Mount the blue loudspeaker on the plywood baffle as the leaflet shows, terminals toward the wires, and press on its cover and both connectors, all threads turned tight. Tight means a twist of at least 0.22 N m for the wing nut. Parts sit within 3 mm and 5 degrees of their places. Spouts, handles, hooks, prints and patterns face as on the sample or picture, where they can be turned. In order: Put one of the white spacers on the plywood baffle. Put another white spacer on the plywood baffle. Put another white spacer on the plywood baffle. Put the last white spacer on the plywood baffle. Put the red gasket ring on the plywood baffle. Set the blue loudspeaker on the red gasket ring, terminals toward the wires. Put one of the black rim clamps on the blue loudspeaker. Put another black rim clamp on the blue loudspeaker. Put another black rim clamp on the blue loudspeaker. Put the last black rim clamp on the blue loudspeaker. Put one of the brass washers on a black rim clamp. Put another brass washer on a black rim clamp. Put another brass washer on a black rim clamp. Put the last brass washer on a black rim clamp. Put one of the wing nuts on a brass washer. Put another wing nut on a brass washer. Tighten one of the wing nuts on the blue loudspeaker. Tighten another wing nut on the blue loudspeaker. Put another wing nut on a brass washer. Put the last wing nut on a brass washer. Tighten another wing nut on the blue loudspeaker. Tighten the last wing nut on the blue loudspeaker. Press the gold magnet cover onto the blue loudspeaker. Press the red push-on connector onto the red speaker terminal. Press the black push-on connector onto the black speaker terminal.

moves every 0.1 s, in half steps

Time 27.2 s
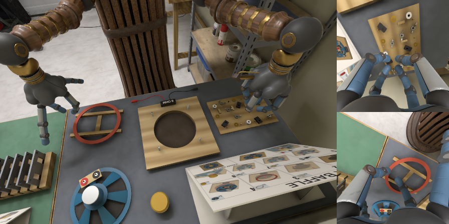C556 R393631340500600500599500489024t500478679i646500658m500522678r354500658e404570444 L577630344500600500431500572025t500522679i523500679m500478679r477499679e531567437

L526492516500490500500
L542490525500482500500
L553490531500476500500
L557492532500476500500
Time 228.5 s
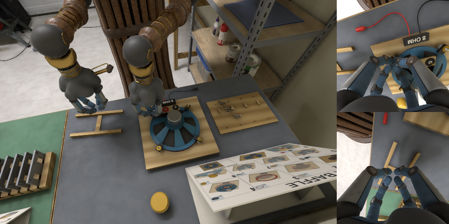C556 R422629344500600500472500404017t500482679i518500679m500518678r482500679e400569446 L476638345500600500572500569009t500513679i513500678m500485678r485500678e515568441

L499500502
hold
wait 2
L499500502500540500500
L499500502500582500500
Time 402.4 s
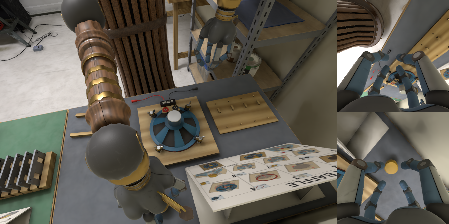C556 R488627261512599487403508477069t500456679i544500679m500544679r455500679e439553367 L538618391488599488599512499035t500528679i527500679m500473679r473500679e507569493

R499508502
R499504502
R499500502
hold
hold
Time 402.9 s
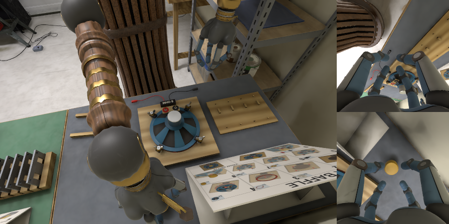C556 R488628262512599487403508477069t500456679i544500679m500544679r455500679e439553367 L538618391488599488599512499035t500528679i527500679m500473679r473500679e507569493

hold
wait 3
R499512502
R501530502
R503544503
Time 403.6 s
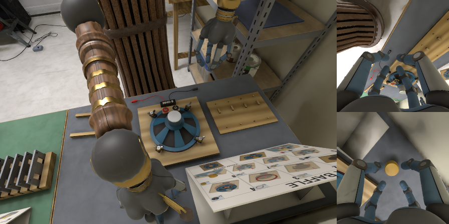C556 R488632262512599488403508477069t500456679i544500679m500544679r455500679e439553366 L538618391488599488599512499035t500528679i527500679m500473679r473500679e507569493

R503550503
R501548504
R499542504
R499536502
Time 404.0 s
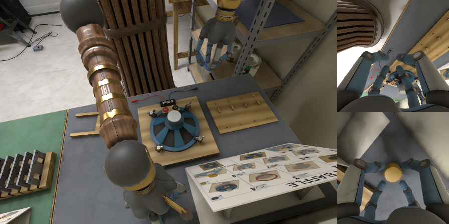C556 R489643262511599488403508477069t500456679i544500679m500544679r455500679e440552365 L538618391488599488599512499035t500528679i527500679m500473679r473500679e507569493

R499528502
hold
R497502503
hold
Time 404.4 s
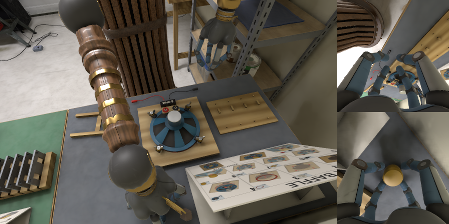C556 R489647262512599487403508477069t500456679i544500679m500544679r455500679e440551364 L538618391488599488599512499035t500528679i527500679m500473679r473500679e507569493

hold
Rt500503500i498500500m500496500r502500500
Rt500506500i495500500m500494500r504500500
Rr504500500
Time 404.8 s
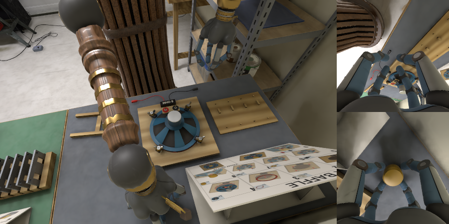C556 R488647262512599487403508477064t500458679i543500679m500541679r457500679e440551364 L538618391488599488599512499035t500528679i527500679m500473679r473500679e507569493

Rt500506500i495500500m500494500r504500500
R499498502t500506500i495500500m500494500r504500500
Rt500501499i495500500m500499499r504500500
R499498502t500500499i500501500r504500500
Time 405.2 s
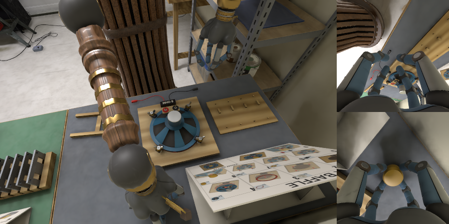C556 R489647262512599487403508477056t500463680i538500679m500538680r461500679e440551364 L538618391488599488599512499035t500528679i527500679m500473679r473500679e507569493

Rt500502499i499500500m500497499r499500500
Rt500517494i479500491m500477491r519500492
Rt500530485i460500477m500458477r538500479
Rt500539477i449500464m500447463r550500466
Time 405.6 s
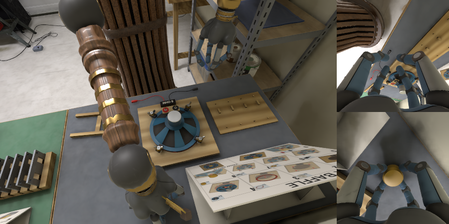C556 R489647262512599487403508477052t500465679i536501678m500536679r463500678e440551364 L538618391488599488599512499035t500528679i527500679m500473679r473500679e507569493

Ri450499465
Ri452498467
hold
Rr549501466
R499494502
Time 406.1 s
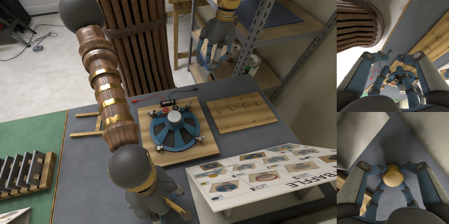C556 R489647262512599487403508477051t500466678i535501677m499536679r464500678e440551364 L538618391488599488599512499035t500528679i527500679m500473679r473500679e507569493

R499478502
R499460502
R499446502
R499438502m503448463
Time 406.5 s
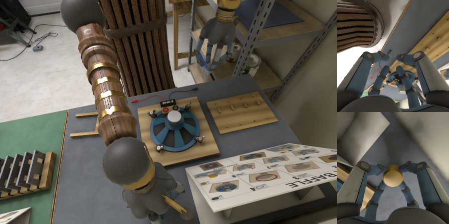C556 R489638262512598487403508477051t500466678i535501677m499536679r464500678e439553366 L538618391488599488599512499035t500528679i527500679m500473679r473500679e507569493

R498436501
R498436501
R499436502
R501436502500498500500
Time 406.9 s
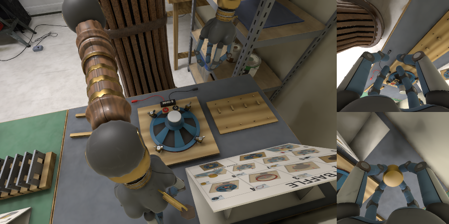C556 R489623262512598487403509476051t500466678i535501677m500536678r464500678e439554368 L538618391488599488599512499035t500528679i527500679m500473679r473500679e507569493

R502438513499496502500
R504442528501492502500
R510454557501482502500
R516466586501472502500
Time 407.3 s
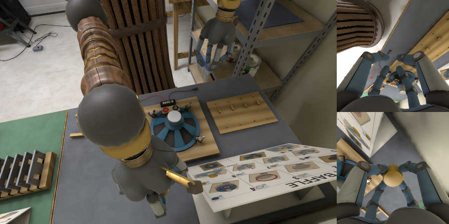C556 R490612271512599488406507466051t500466678i535501677m500536678r464500678e438556372 L538618391488599489599512499035t500528679i527500679m500473679r473500679e507569493

R518476608503464505500
R519478617503462505500t500536478i452497468m502448464r549502466
R522486622503460505500
R522494622505458506500
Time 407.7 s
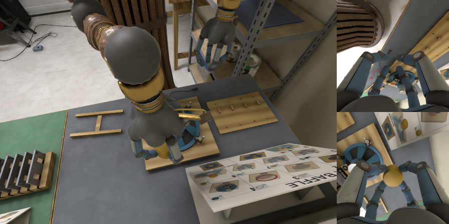C556 R495608297511599492420504440051t500466678i535500678m500536678r464500678e433564386 L538618391488599488599512499035t500528679i527500679m500473679r473500679e507569493

R520502621505460504500
R520508619504460501500
R519512610504464501500
R515514594503470503500
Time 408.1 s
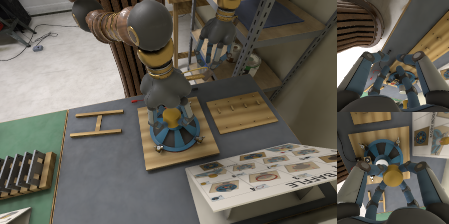C556 R499609322511599496440504420051t500466678i535500678m500536678r464500678e427568399 L538618391488599488599512499035t500528679i527500679m500473679r473500679e507569493

R510514564504478501500
R506514535502488501500
R503510518502494501500
R501506511
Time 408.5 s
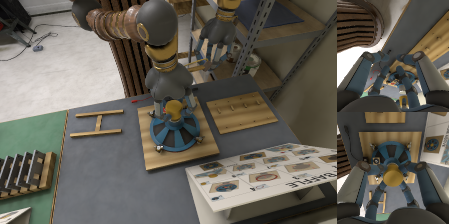C556 R501612329511599498447504415051t500466678i535500678m500536678r464500678e424570403 L538618391488599488599512499035t500528679i527500679m500473679r473500679e507569493

hold
hold
R497498503
hold
hold
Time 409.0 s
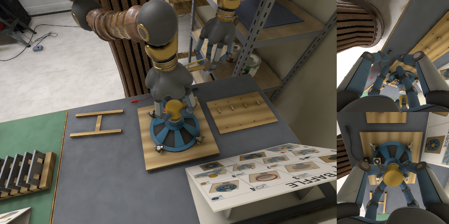C556 R501612330511599499447505415051t500466678i535500678m500536678r464500678e424570404 L538618391488599488599512499035t500528679i527500679m500473679r473500679e507569493

hold
hold
R500512500
R500524500499498498500
R499528502
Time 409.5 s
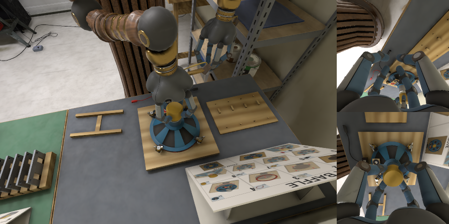C556 R501616330511599499448505415051t500466678i535500678m500536678r464500678e423570404 L538618391488599488599512499035t500528679i527500679m500473679r473500679e507569493

R499524502
R499520502
R498518501
R498512501
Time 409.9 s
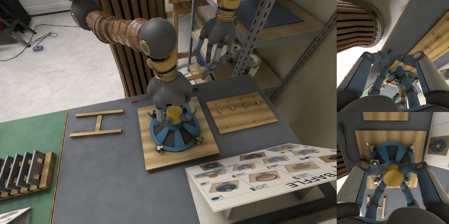C556 R501621330511599499448505415051t500466678i535500678m500536678r464501678e423570405 L538618391488599488599512499035t500528679i527500679m500473679r473500679e507569493

hold
hold
hold
R499514502
R499530502
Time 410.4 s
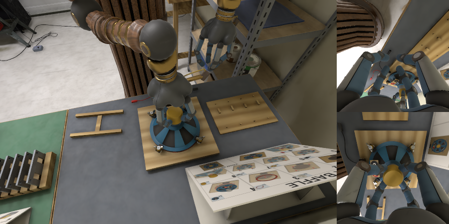C556 R501622329512599498448505415051t500466678i535500678m500536678r464501678e422570405 L538618391488599488599512499035t500528679i527500679m500473679r473500679e507569493

R499532502
R499528502
R499524502
R499524502
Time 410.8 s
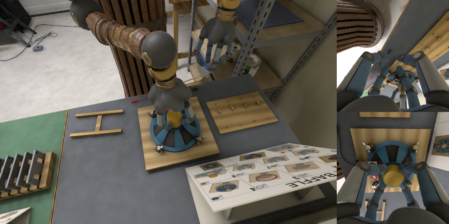C556 R501627329512599498448505415051t500466678i535501677m500536678r464501678e422570406 L538618391488599488599512499035t500528679i527500679m500473679r473500679e507569493

R499526502t500536478i451499467m500448464r548499467
hold
hold
R499512502
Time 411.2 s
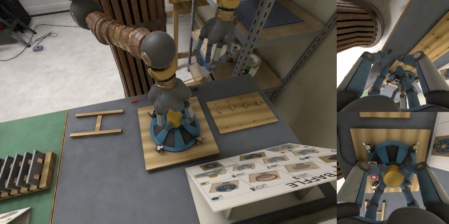C556 R501628329512599498448505414051t500466678i535501677m500536678r464501677e422570406 L538618391488599488599512499035t500528679i527500679m500473679r473500679e507569493

R499502502t500528485i461499478m500458476r538500478
R499500502t500510496i485500494m500484494r514500494
Rt500499500i500500501m501500500r501500500
Rt500499500i501500500m501501500r500500499
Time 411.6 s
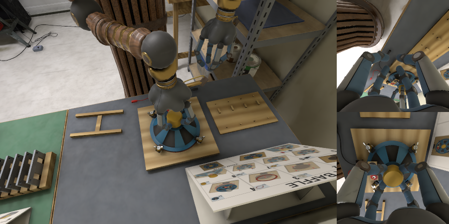C556 R501627329512599498449505414054t500465678i536502678m499538679r462500678e422570406 L538618391488599488599512499035t500528679i527500679m500473679r473500679e507569493

Rt500499500i501500500m501501500r500500499
Rt500498499i501500499m500501499r499500499
Rt500494500i505499500m500505499r495500500
Rt500492500i508499500m500506499r493499501
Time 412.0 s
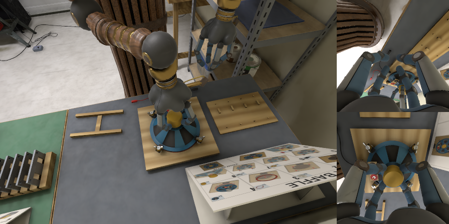C556 R501628329512599498448505415060t500462678i538501678m500541679r460501677e422570406 L538618391488599488599512499035t500528679i527500679m500473679r473500679e507569493

Rt500494501r493499501
Ri504499501m500502500r498499501
R498496501i501499501
R498478501
